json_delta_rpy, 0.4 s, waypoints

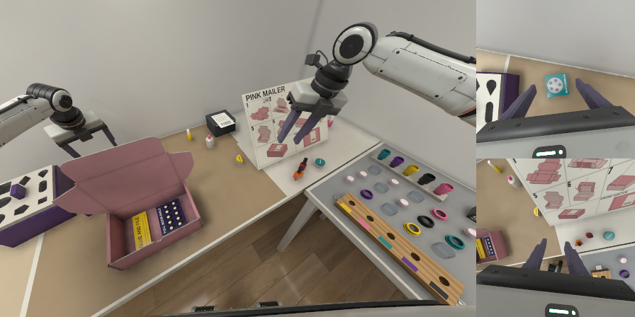R 525 -185 1001, 12 21 -97, 7 -98 -20, 46. L 627 520 886, 23 25 -94, 73 -68 0, 103. Base. Head -3 47. Camera 150 -4 1321, 68 -4 -73, -5 -100 0

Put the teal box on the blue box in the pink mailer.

{"right": {"position": {"x": 0.0, "y": -0.1, "z": 0.0}}, "left": {"position": {"x": 0.5, "y": -0.4, "z": -68.4}, "rotation": {"roll": 0.0, "pitch": 0.0, "yaw": 0.5}}, "base": {"forward": -0.2, "left": 0.0, "turn_left": 0.0}, "head": {"pan": 0.1, "tilt": 0.1}}
